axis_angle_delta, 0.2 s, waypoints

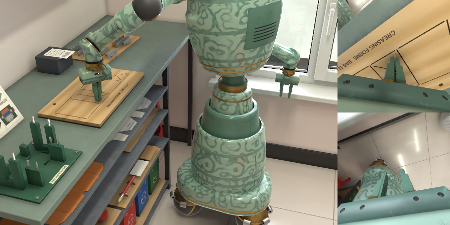R 3 -377 549, 1 1 -100, -87 -50 -1, 30. L 103 603 832, 0 0 -100, 18 98 0, 1. Base. Camera -1242 1246 1652, 69 -50 -52, -59 -80 -2

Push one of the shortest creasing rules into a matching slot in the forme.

right position: 0.0 0.0 0.0
left position: 0.0 0.0 0.0; rotation: -0.56 -0.79 0.25 0.1; gripper: 1.2
base: 0.0 0.0 0.0
